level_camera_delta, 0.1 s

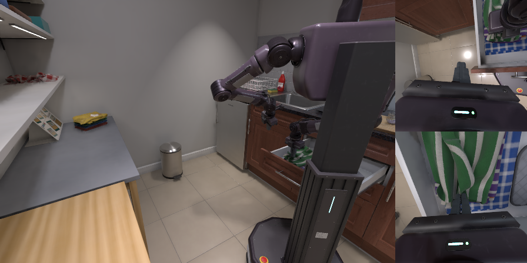R 636 660 1125, 8 100 3, 47 -1 -88, 2. L 467 482 1178, 22 88 42, 29 35 -89, 0. Base. Camera 1356, -1 39 92, 100 2 0

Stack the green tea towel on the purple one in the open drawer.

R497494507497500498498 L500500500500500500501 B500500500
